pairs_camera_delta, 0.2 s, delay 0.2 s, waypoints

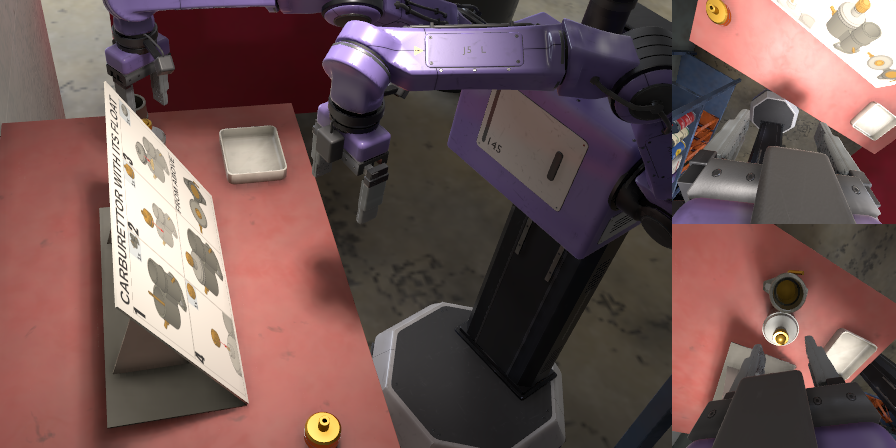R -329 -206 1276, -8 68 73, 64 -52 56, 58. L 11 -48 1016, -10 68 72, -58 -63 52, 94. Base. Camera 947, 10 -68 -72

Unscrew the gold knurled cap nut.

R: position x=-3 y=+1 z=-1 rotation rx=-0.2 ry=+0.5 rz=+1.3 | L: position x=+1 y=+0 z=+0
